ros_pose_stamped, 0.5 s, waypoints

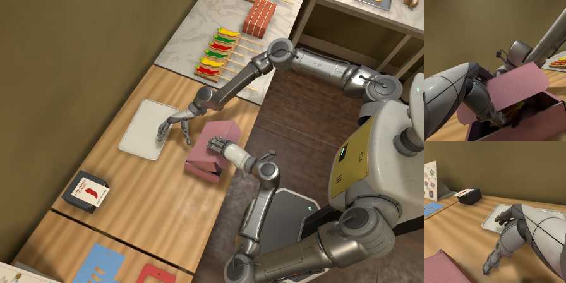R 730 22 59, -16 65 -74, 97 24 0, 104, tips 9 -10 133, 25 112 135, 7 112 136, -11 113 131. L 527 9 129, 50 -31 -81, -85 2 -53, 81, tips 11 -2 134, 25 -99 136, 7 -100 136, -11 -102 132. Base. Camera 469 557 1145, 9 -48 -87, -92 -37 11
right_pose: {position: {x: 0.7297, y: 0.0216, z: 0.0586}, orientation: {x: -0.575, y: -0.735, z: -0.220, w: 0.283}}
right_gripper: {position: 0.1037}
right_thumb: {thumb_x: 0.0088, thumb_y: -0.0101, thumb_z: 0.1327}
right_index: {index_x: 0.0248, index_y: 0.1122, index_z: 0.1349}
right_middle: {middle_x: 0.0067, middle_y: 0.1122, middle_z: 0.1357}
right_ring: {ring_x: -0.0113, ring_y: 0.1132, ring_z: 0.1311}
left_pose: {position: {x: 0.5267, y: 0.0086, z: 0.1290}, orientation: {x: -0.633, y: 0.710, z: -0.295, w: 0.090}}
left_gripper: {position: 0.0809}
left_thumb: {thumb_x: 0.0106, thumb_y: -0.0021, thumb_z: 0.1342}
left_index: {index_x: 0.0254, index_y: -0.0986, index_z: 0.1360}
left_middle: {middle_x: 0.0067, middle_y: -0.1000, middle_z: 0.1357}
left_ring: {ring_x: -0.0113, ring_y: -0.1016, ring_z: 0.1317}
base: {forward: 0.0000, left: 0.0000, turn_left: 0.000}

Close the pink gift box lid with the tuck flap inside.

right_pose: {position: {x: 0.7297, y: 0.0215, z: 0.0584}, orientation: {x: -0.575, y: -0.735, z: -0.220, w: 0.283}}
right_thumb: {thumb_x: 0.0088, thumb_y: -0.0107, thumb_z: 0.1330}
right_index: {index_x: 0.0253, index_y: 0.1125, index_z: 0.1345}
right_middle: {middle_x: 0.0066, middle_y: 0.1117, middle_z: 0.1356}
right_ring: {ring_x: -0.0113, ring_y: 0.1134, ring_z: 0.1309}
left_pose: {position: {x: 0.4851, y: 0.0097, z: 0.1616}, orientation: {x: -0.624, y: 0.707, z: -0.314, w: 0.110}}
left_gripper: {position: 0.0823}
left_thumb: {thumb_x: 0.0106, thumb_y: -0.0016, thumb_z: 0.1340}
left_index: {index_x: 0.0247, index_y: -0.0990, index_z: 0.1356}
left_middle: {middle_x: 0.0067, middle_y: -0.0985, middle_z: 0.1354}
left_ring: {ring_x: -0.0113, ring_y: -0.0992, ring_z: 0.1316}
base: {forward: 0.0001, left: 0.0000, turn_left: 0.000}
